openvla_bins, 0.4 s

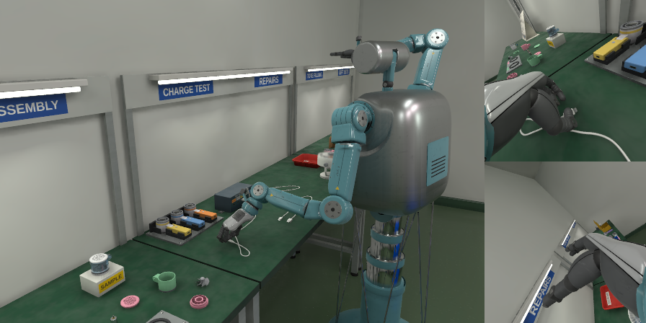R 472 -528 1789, -76 -19 62, 65 -21 73, 96, tips 15 -12 123, 21 106 124, 4 106 125. L -55 295 1359, -23 85 47, 69 -20 70, 10, tips 17 -29 107, 17 -65 108, 7 -43 74. Base. Camera 656, -2 -96 -26

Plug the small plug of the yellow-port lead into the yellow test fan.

128 128 128 128 128 128 255 128 128 128 128 128 128 128 128 128 124 135 125 128 128 128 27 128 128 128 128 128 128 128 128 128 128 128 128
